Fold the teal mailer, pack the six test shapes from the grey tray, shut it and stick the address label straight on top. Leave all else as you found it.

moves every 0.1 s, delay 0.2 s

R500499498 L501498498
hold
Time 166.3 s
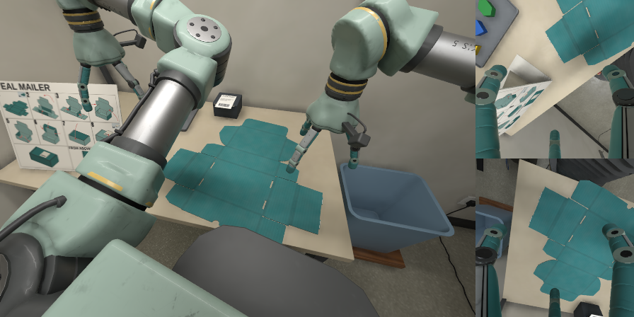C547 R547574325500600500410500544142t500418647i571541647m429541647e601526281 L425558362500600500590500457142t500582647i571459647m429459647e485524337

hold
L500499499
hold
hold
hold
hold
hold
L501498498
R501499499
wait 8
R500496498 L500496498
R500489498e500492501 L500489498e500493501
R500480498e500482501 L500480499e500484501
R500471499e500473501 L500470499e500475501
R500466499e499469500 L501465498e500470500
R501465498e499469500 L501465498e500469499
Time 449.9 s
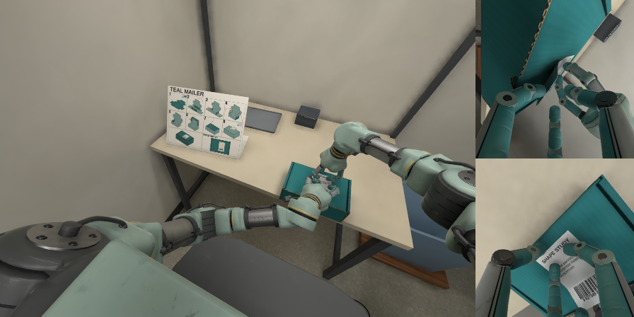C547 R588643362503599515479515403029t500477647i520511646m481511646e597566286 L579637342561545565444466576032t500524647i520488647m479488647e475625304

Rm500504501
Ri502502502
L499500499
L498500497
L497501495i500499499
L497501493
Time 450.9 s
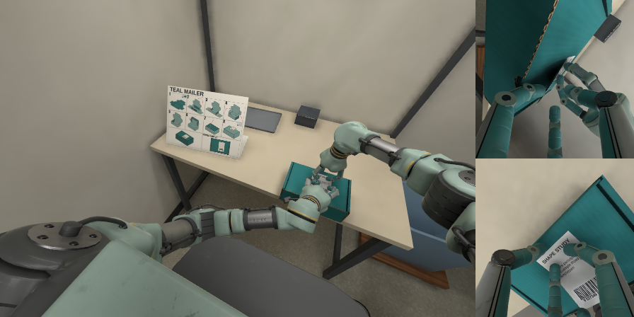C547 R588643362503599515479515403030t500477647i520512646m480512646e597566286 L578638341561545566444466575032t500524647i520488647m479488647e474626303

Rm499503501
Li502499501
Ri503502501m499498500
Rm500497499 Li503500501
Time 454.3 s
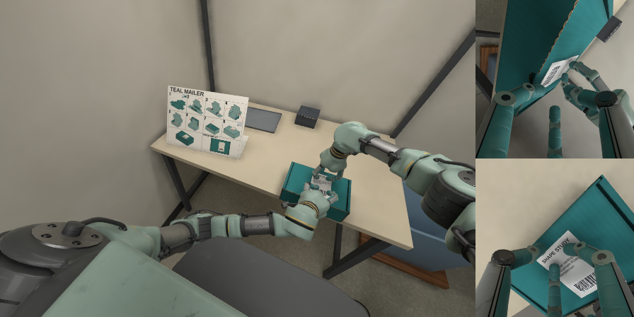C547 R588643362504599515479515403030t500477647i520511647m480511647e597566287 L576638336561545565444466576032t500524647i521488646m479488646e472629300

Ri502503502 L497501495
hold
Ri503503502m500503501 L499500499
hold
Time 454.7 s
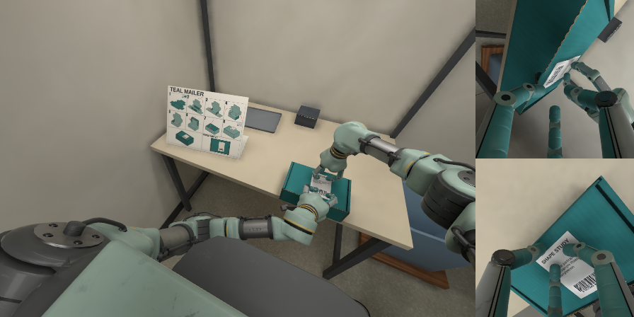C547 R588643362504599515479515403030t500477647i519511646m480512646e597566287 L575639335561545565444466576032t500524647i521488646m479488647e471629299

hold
L485492492499503500500t500506500i505497500m495497500
Ri503504503 L469485488497504499500t500514500i512493500m488493500
Rm500502502 L454481495496506498500
L448483509496506498500
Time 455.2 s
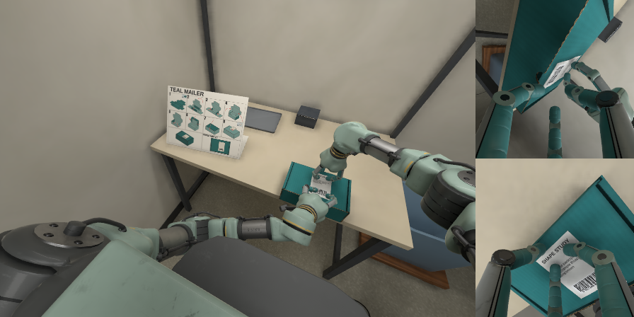C547 R588643362504599515479515403030t500477647i519511646m480512646e597566287 L571637333562546563446467577043t500530647i526485646m475486647e467630299

Ri504504503m499502502 L447485523496506498500
R500507498 L448486528496507498500e435475535
R500500497i503504502 L448486530496507498500e433469534
R499493494 L448487530497507497500e431464531
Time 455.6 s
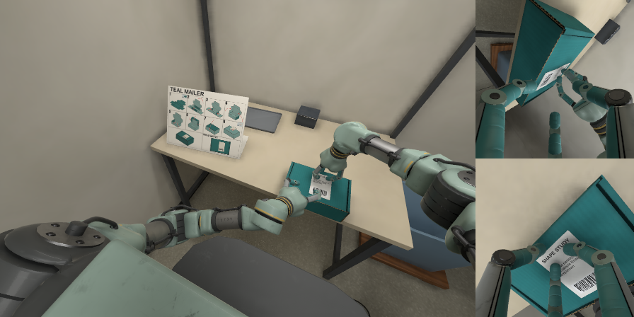C547 R588643362504599515479515403029t500477647i520511647m481512647e597566287 L555632337568547557450472582060t500538647i533481646m467481647e449627307

R493492483 L447487529497506497500
R488494472m498502500 L450487527497506497500
R488502472i500499499m499499499 L463488517
R492511480i498497498m500498499 L480492509
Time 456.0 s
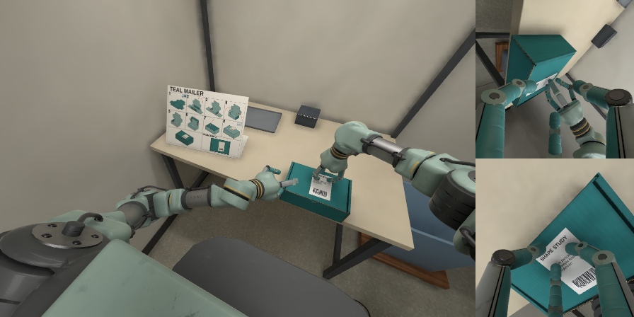C547 R586642358504599515479515403033t500477647i522515649m480514648e602564283 L538628346573547550456477587060t500538647i533481646m467481647e426615314

R497513491
R500507497
R500499498i499500500
R499492496
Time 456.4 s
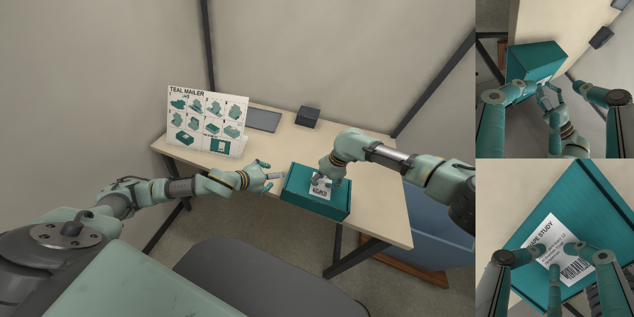C547 R584643354504599515479516403030t500477647i521511646m480511646e605564282 L533627350574547548457478588060t500538647i533481646m467481647e420610317

R494490484i498502501e509489496
R488492473m500501500
R488503472
R492512481i500499500
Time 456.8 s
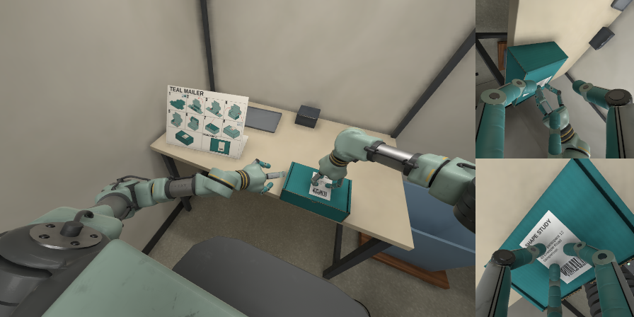C547 R582642350504599515479515403030t500477647i520512647m480512647e607561279 L533627349574547548457478588060t500538647i533481646m467481647e420610316

R497514492
R500507498
R500495499
R502481498t500496500i505504501m495504501
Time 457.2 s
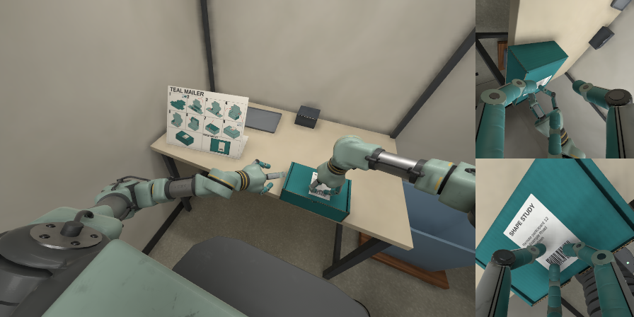C547 R581644347504599515479516403029t500477647i519510646m480511646e609562279 L533627350574547548457478588060t500538647i533481646m467481647e420610317

R509463494t500487500i515510501m486509501
R519448488t500486500
R531447479i509505500
R540453472m497502500
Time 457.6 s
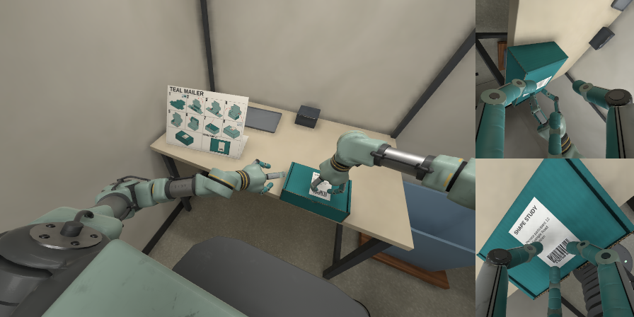C547 R583636344504599515479515403053t500466647i530518647m470517647e612556275 L533627349574547548457478588060t500538647i533481646m467481647e420610316

R548462468e533476463 Le500500501
R552468466e533480459
R553470466e530483459
R550472467e527487459
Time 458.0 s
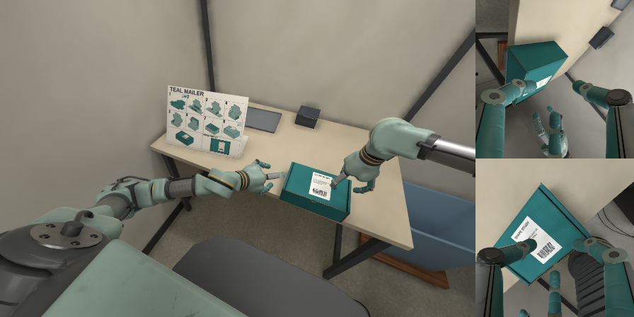C547 R597622336504599515480516403060t500462647i533519647m467519647e623547264 L533627349574547548457478588060t500538647i533481646m467481647e420610317

R536479476
R519488486
hold
hold
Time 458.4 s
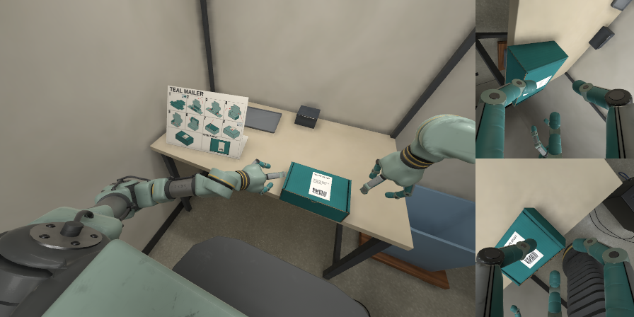C547 R610615327503599515479516403060t500462647i533519647m467519647e630544253 L533627349574547548457478588060t500538647i533481646m467481647e420610317

hold
hold
hold
hold
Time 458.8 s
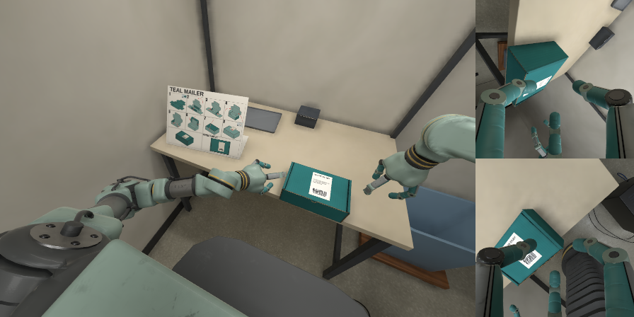C547 R610615327503599515479515403060t500462647i533519647m467519647e630544252 L533627349574547548457478588060t500538647i533481646m467481647e420610317

L499499497
hold
L499499498
hold
L500498499
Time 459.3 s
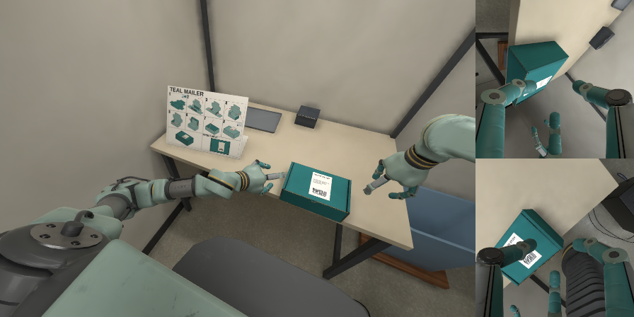C547 R610615327503599515479515403060t500462647i533519647m467519647e630544252 L533627349574547548457478588060t500538647i533481646m467481647e420611316

hold
hold
hold
hold
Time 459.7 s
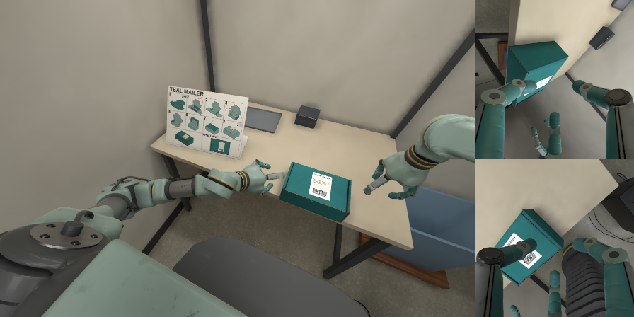C547 R610615327503599515479515403060t500462647i533519647m467519647e630544252 L533627349574547548457478588060t500538647i533481646m467481647e420611317

hold
hold
hold
hold
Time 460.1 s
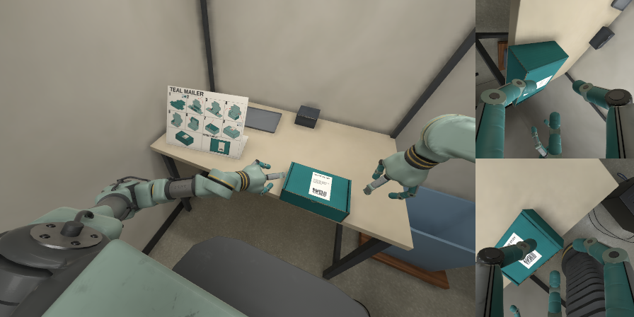C547 R610615327503599515479515403060t500462647i533519647m467519647e630544252 L533627349574547548457478588060t500538647i533481646m467481647e420611317

done
